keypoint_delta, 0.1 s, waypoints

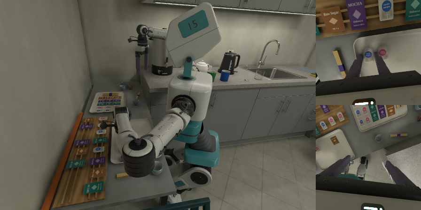R -95 319 1088, 0 100 0, 31 0 95, 128. L -146 633 592, 0 100 0, -22 0 98, 42. Base. Camera 650, 2 48 88, 100 -5 0

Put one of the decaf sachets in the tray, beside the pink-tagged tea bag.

L499484498501500499501500499 B500500500
